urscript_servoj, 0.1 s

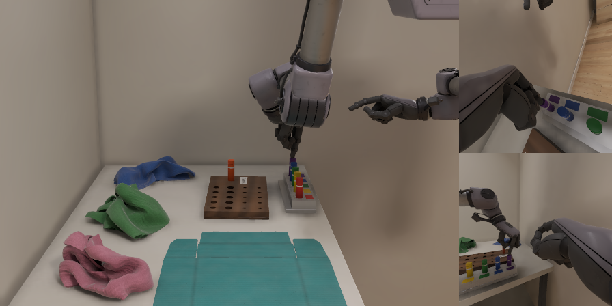R joints 22 -7 67 72 -72 -51, 533 39 175, -15 77 -63, 64 56 53, 0, tips 32 78 94, 26 110 122, 5 40 64, -11 38 59, -27 36 54. L joints 12 7 86 32 -70 -43, 527 247 97, 0 0 -100, -76 65 0, 0, tips 21 -44 81, 20 -47 124, 5 -44 75, -11 -40 66, -27 -37 59. Torso joints 708. Base. Camera -1130 428 533, 97 -1 -25, -1 -100 0
servoj([0.3915, -0.1254, 1.1699, 1.2649, -1.2550, -0.8935]) # right
rq_move(255) # right
set_thumb([0.032, 0.078, 0.094]) # right
set_index([0.026, 0.110, 0.122]) # right
set_middle([0.005, 0.040, 0.064]) # right
set_ring([-0.011, 0.038, 0.059]) # right
set_little([-0.027, 0.036, 0.054]) # right
servoj([0.2164, 0.1178, 1.4970, 0.5522, -1.2284, -0.7586]) # left
rq_move(255) # left
set_thumb([0.021, -0.044, 0.081]) # left
set_index([0.020, -0.047, 0.124]) # left
set_middle([0.005, -0.044, 0.075]) # left
set_ring([-0.011, -0.040, 0.066]) # left
set_little([-0.027, -0.037, 0.059]) # left
set_torso([0.708])
set_base([0.000, 0.000, 0.0000])

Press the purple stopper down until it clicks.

servoj([0.3916, -0.1259, 1.1716, 1.2641, -1.2553, -0.8918]) # right
set_index([0.026, 0.110, 0.121]) # right
set_ring([-0.011, 0.037, 0.059]) # right
set_little([-0.027, 0.037, 0.054]) # right
servoj([0.2150, 0.1230, 1.5319, 0.5467, -1.2583, -0.7399]) # left
set_index([0.021, -0.055, 0.127]) # left
set_middle([0.005, -0.043, 0.075]) # left
set_base([0.000, 0.000, -0.0001])
